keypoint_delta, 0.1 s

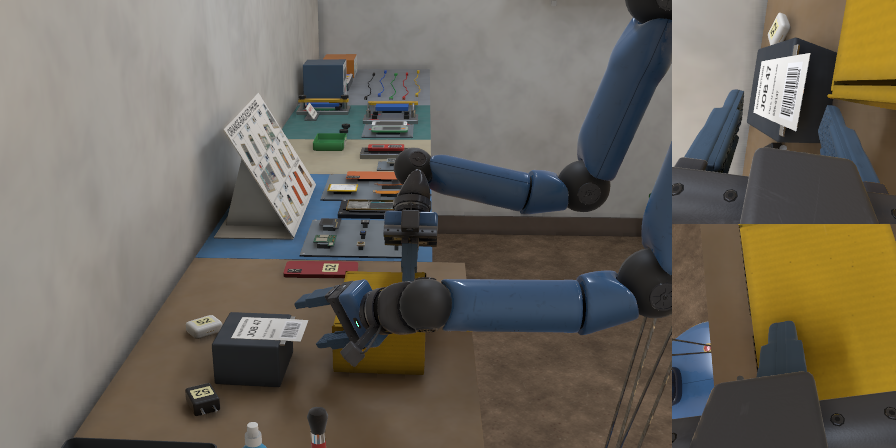R 115 605 1375, -10 71 -70, -99 -1 13, 0. L -45 609 1225, -73 38 57, 43 90 -6, 66. Base. Camera 715, -1 34 94, 100 2 0

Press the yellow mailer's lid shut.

R501508501506501499497501500 L482510516501500499500501499 B500500500
